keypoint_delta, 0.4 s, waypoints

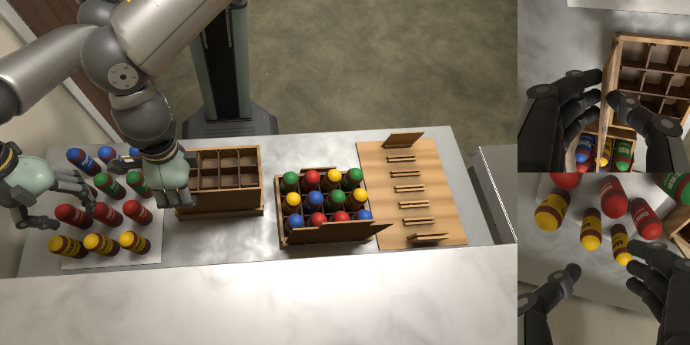R -357 557 153, 20 96 -21, 75 -1 66, 48, tips 0 -33 145, 23 32 146, 0 32 146, -23 32 146. L -150 577 199, 2 99 -16, -6 16 99, 4, tips 0 12 144, 23 -10 146, 0 -9 147, -23 -9 147. Base. Camera 769, 1 92 39, 100 -1 0

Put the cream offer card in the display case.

R500500500497500498504500504t500500500i500500501m500500501r500500501 L529456508496501509483498490t500505501i500495500m500494500r500494500 B500500500
